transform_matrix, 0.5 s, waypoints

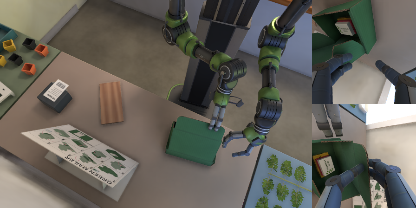R 463 59 1114, 86 2 -51, 51 1 86, 0, tips 0 -7 144, 12 7 146, -12 7 146. L 493 167 1000, 50 -57 -65, 34 82 -46, 49, tips 0 34 146, 12 -33 146, -12 -33 146. Base. Camera 820 -75 1936, -42 -13 -90, -30 95 1
right matrix: -0.020 0.507 0.862 0.463 1.000 0.008 0.018 0.059 0.003 0.862 -0.507 1.114; gripper: 0.000; thumb: 0.000 -0.007 0.144; index: 0.012 0.007 0.146; middle: -0.012 0.007 0.146
left matrix: -0.796 0.338 0.502 0.493 -0.013 0.820 -0.572 0.167 -0.605 -0.462 -0.649 1.000; gripper: 0.049; thumb: 0.000 0.034 0.146; index: 0.012 -0.033 0.146; middle: -0.012 -0.033 0.146
base: 0.000 0.000 0.000

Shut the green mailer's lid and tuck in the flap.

right matrix: -0.020 0.506 0.862 0.463 1.000 0.008 0.019 0.059 0.003 0.863 -0.506 1.114; thumb: 0.000 0.019 0.128; index: 0.012 -0.016 0.133; middle: -0.012 -0.018 0.131
left matrix: -0.940 0.275 0.200 0.572 0.015 0.620 -0.785 0.150 -0.340 -0.735 -0.587 0.979; gripper: 0.050; thumb: 0.000 0.035 0.145
